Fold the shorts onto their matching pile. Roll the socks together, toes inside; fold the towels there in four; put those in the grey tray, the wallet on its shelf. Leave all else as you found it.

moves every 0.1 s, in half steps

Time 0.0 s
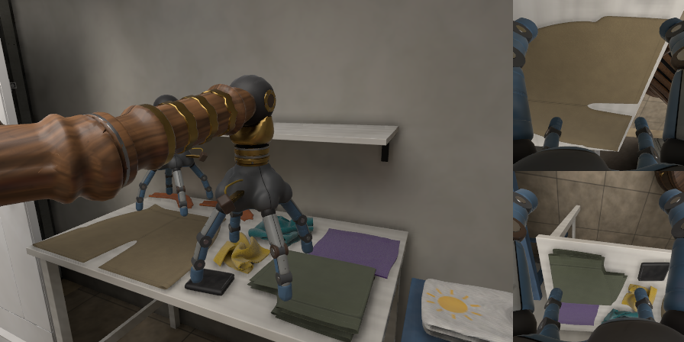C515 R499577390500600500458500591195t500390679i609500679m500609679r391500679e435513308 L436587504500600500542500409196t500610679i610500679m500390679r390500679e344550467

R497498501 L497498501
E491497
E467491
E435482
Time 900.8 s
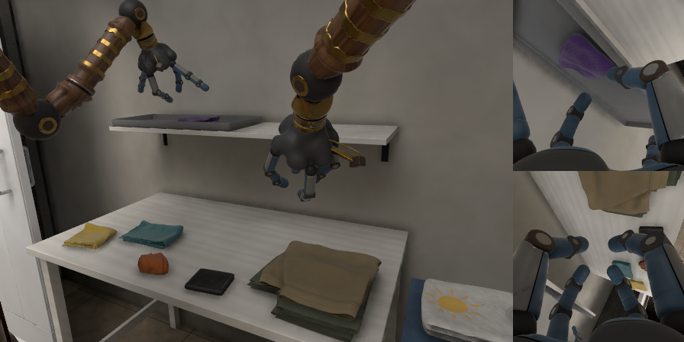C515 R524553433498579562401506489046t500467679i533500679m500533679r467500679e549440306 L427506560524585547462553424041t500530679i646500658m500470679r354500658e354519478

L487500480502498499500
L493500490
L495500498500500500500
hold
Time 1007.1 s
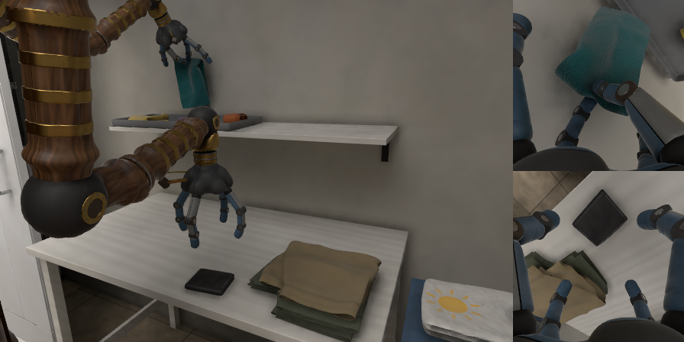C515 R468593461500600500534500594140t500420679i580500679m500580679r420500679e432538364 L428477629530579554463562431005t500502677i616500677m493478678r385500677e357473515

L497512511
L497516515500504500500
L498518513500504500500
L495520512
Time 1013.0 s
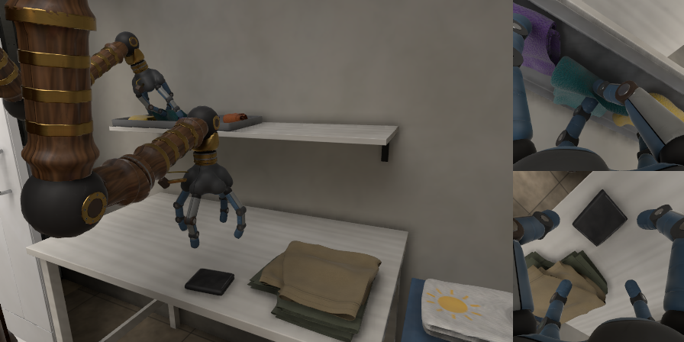C515 R468593461500600500534500594140t500420679i580500679m500580679r420500679e433538364 L408526596530591530435542437004t500502677i616500677m492479677r385500677e340507493

hold
hold
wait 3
L498496496
hold
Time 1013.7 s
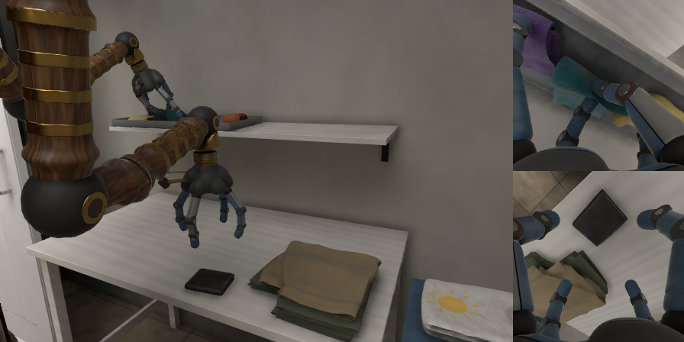C515 R468593461500600500534500594140t500420679i580500679m500580679r420500679e433538364 L408526596530591530435542437004t500502677i616500677m492479677r385500677e340507493

hold
L503498496
Lt500488493r499500500
L501496497498502501500t500497496i508500496m508512494r492500496
L501492497497502504500t500514500i521500489m508500499r483500491
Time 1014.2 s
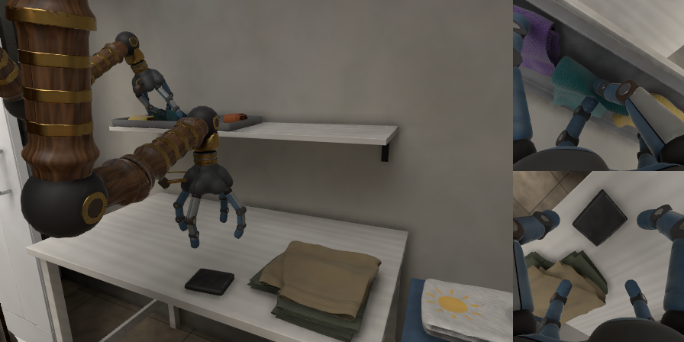C515 R468593461500600500534500594140t500420679i580500679m500580679r420500679e433538364 L408526596530591528435541437006t500505678i620500675m492479677r380500675e340507493

L501488497496500505500t500524501i524500486m508492501r474500484
L503488496496500505500t500523501i521500485m508490502r481500487
L503486496496500505500t500517501m503491503r486500489
L503484496496500505500t500506500i505500496m501496501
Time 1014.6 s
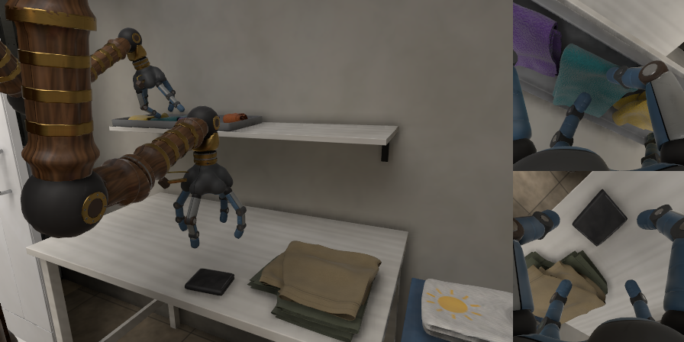C515 R468593461500600500534500594140t500420679i580500679m500580679r420500679e433538364 L408524596527593525433537435041t500531679i642500661m501470679r357500660e341504496

L501482497497500504500t500501500i505500496
L501482497i503500497m499500500
L500482496499500503500t500499500
L500480496497500504500i502500498
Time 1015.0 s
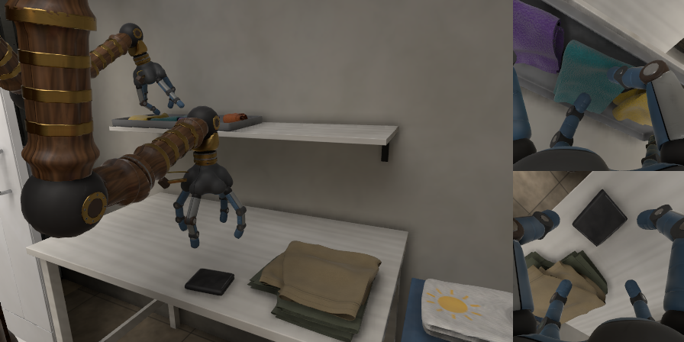C515 R468593461500600500534500594140t500420679i580500679m500580679r420500679e433538364 L408520596525594524433534435041t500530679i643500660m500470679r354500658e342501498

L502480495
L500480496498500501500i504500496
L499480498498502501500e498482517
L496478502498504501500
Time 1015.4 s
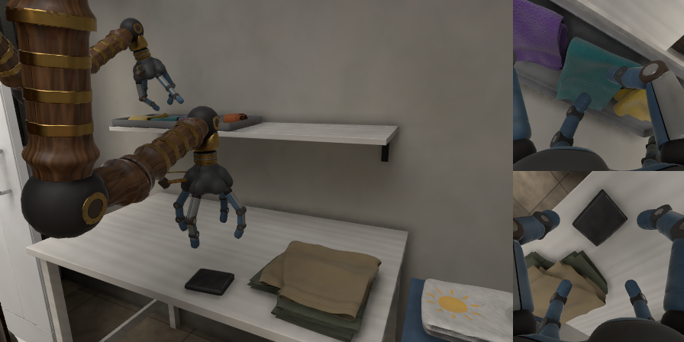C515 R468593461500600500534500594140t500420679i580500679m500580679r420500679e433538364 L408517596524595522432533435041t500530679i643500660m500470679r354500658e342498501

L490470507499506503500i504500496
L490462512500508500500i503500497
L490460514500510500500
L486462516499510503500
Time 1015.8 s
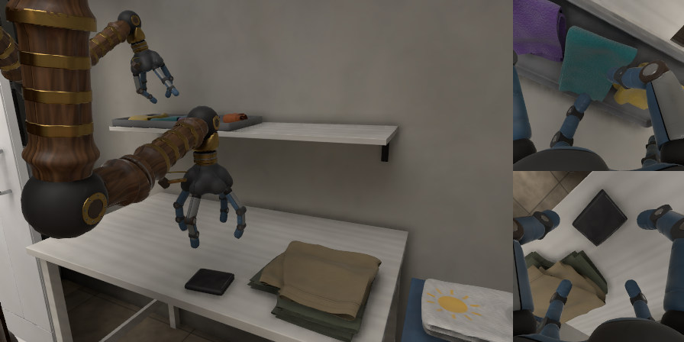C515 R468593461500600500534500594140t500420679i580500679m500580679r420500679e433538364 L405509599524595520427532439041t500530679i643500661m500470679r354500658e341493505

L485464519499512503500
L484468522498512501500i503500497
L484470522498512501500
L483472524499514503500
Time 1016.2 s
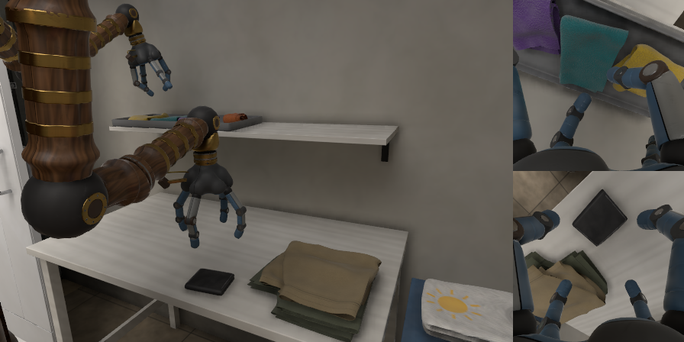C515 R468593461500600500534500594140t500420679i580500679m500580679r420500679e433538364 L401503605525595516421530446041t500530679i641500662m500470679r354500658e340485511

L483474527499514503500i503500497
L483474527501512502500
L485478524501510502500i503500497
L486484521501510502500i503500497
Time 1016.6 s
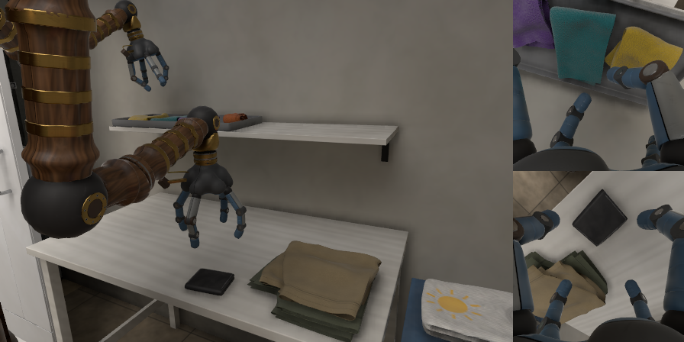C515 R468593461500600500534500594140t500420679i580500679m500580679r420500679e433538364 L398498611525596513416528454041t500530679i640500663m500470679r354500658e340476515

L490488516501508502500i503500497
L494490510i503500497
L497494504i503500497
L499496498500500500500
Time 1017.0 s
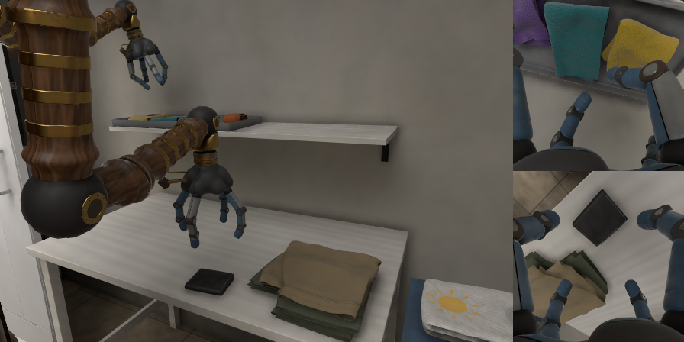C515 R468593461500600500534500594140t500420679i580500679m500580679r420500679e433538364 L396497614525596513415528456041t500530679i637500665m500470679r354500658e340472517

Li505500496
Li506500495
L501498497
L496500502502496499500i505500496
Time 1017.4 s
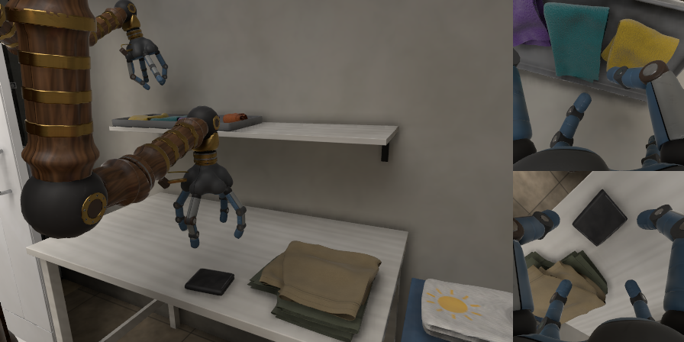C515 R468593461500600500534500594140t500420679i580500679m500580679r420500679e433538364 L396497614525596513415528456041t500530679i640500663m500470679r354500658e340471517

L491504509502490499500i505500496
L484508517502484499500i505500496
L482512525502480499500i503500497
L480514526502478499500
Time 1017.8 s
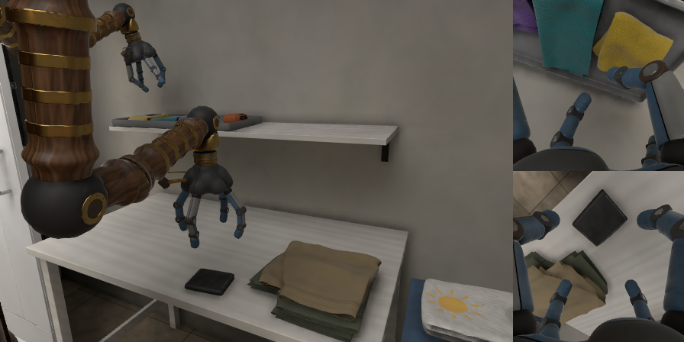C515 R468593461500600500534500594140t500420679i580500679m500580679r420500679e433538364 L392500620524596516421529445041t500530679i645500659m500470679r354500658e339471517

L482514525502478499500
L483516524502478499500
L483518524504478500500
L482518523504478500500
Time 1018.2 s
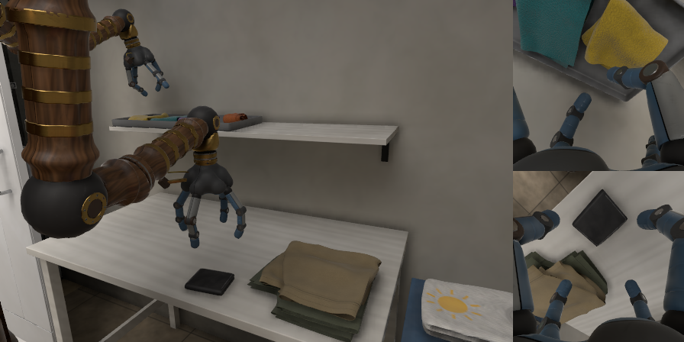C515 R468593461500600500534500594140t500420679i580500679m500580679r420500679e433538364 L389504625522595521430530435041t500530679i646500658m500470679r354500658e340471517

L484520522502478499500
L486520521502478499500
L486522521504478500500
L489524522504478500500
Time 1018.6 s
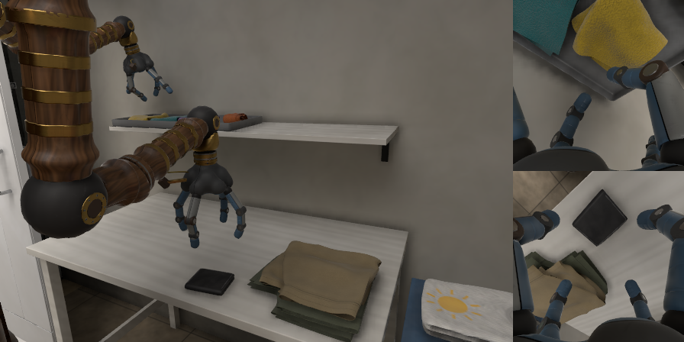C515 R468593461500600500534500594140t500420679i580500679m500580679r420500679e432538364 L384510632518595526444531423040t500530679i646500658m500470679r354500658e341471517

L491524521502480499500
L489522522502482499500
L489524522503484501500
L491526521501486502500
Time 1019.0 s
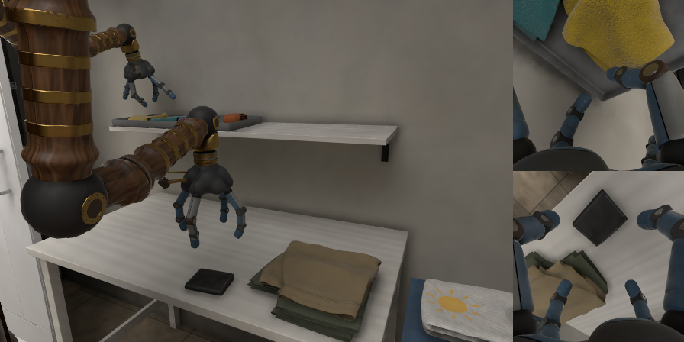C515 R468593461500600500534500594140t500420679i580500679m500580679r420500679e432538364 L382516638515595528455532416040t500530679i646500658m500470679r354500658e343469518

L492526520500488500500
L495528516500488500500
L496534509501488502500
L496532502
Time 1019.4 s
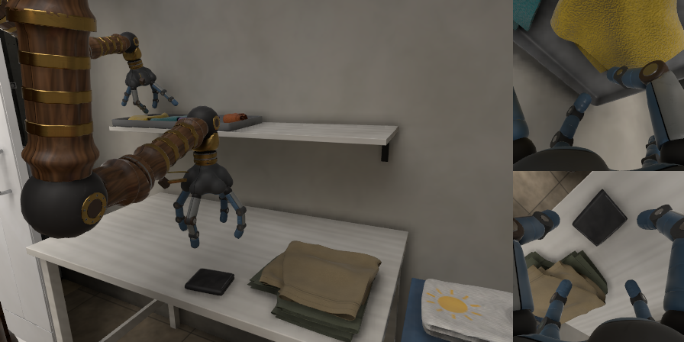C515 R468593461500600500534500594140t500420679i580500679m500580679r420500679e432538364 L380524642512595528463531412040t500530679i646500658m500470679r354500658e347464520

L500528496
L502520495
L502512495
hold
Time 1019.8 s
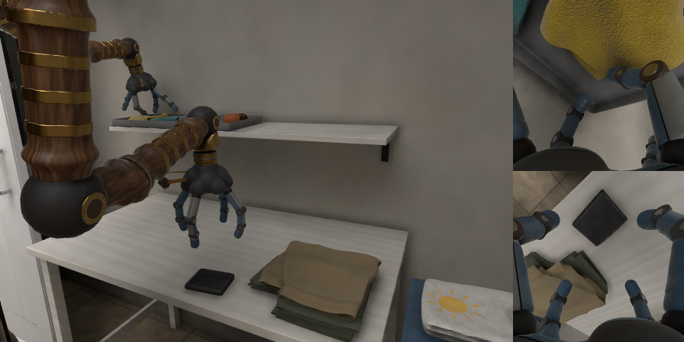C515 R468593461500600500534500594140t500420679i580500679m500580679r420500679e432538364 L380528643512595529463531413040t500530679i646500658m500470679r354500658e348465520

hold
hold
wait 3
L501498493
hold
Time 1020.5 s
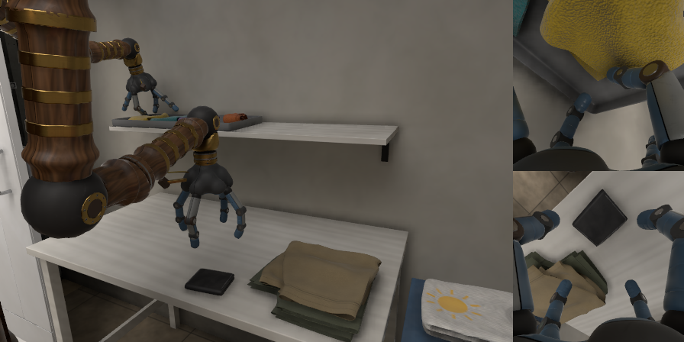C515 R468593461500600500534500594140t500420679i580500679m500580679r420500679e432538364 L380529642512595529463531413040t500530679i646500658m500470679r354500658e348466519

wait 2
L503496494
L505496493500498500500
L510496493t500500501
L512496494
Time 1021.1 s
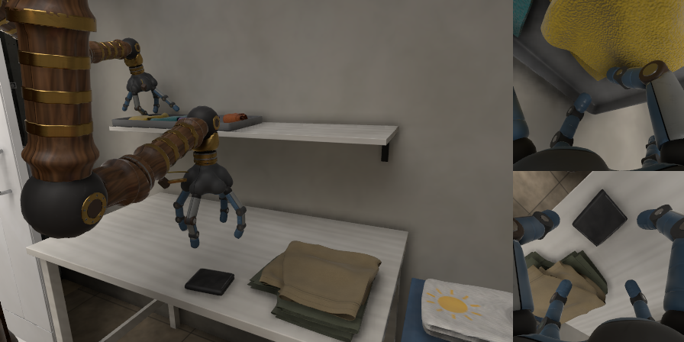C515 R468593461500600500534500594140t500420679i580500679m500580679r420500679e432538364 L381529642512595529464531412040t500530679i646500658m500470679r354500658e349466519

L513496495
L513496495
L512496494
L511496494500500500500t500501500
